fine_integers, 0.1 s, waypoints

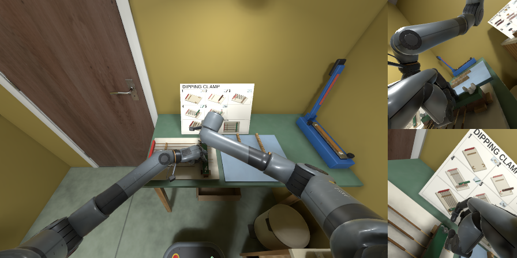R 656 -63 69, -3 -2 -100, 100 2 -3, 7, tips 18 30 107, 25 63 109, 6 44 75, -13 40 66. L 510 -51 51, 20 -58 -79, -26 75 -61, 0, tips 23 -44 81, 24 -50 125, 6 -44 75, -13 -40 67. Base. Head 0 46. Camera 154 0 649, 69 0 -73, 0 -100 0
65574,-6324,6932,-21934,-22442,552,703,1812,2984,10727,2543,6311,10877,560,4363,7511,-1311,4021,6639,50976,-5077,5091,-4768,28404,-9652,0,2317,-4376,8076,2369,-4956,12451,560,-4378,7499,-1309,-4013,6669,0,0,0,8,7983

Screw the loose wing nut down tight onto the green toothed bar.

65828,-6217,6804,-15181,-27268,1006,708,1787,2958,10722,2548,6296,10869,560,4365,7522,-1326,4014,6581,50939,-4997,4422,-4779,28403,-9709,0,2346,-4392,8040,2370,-4818,12355,560,-4396,7501,-1308,-4013,6659,5,0,-7,46,7989
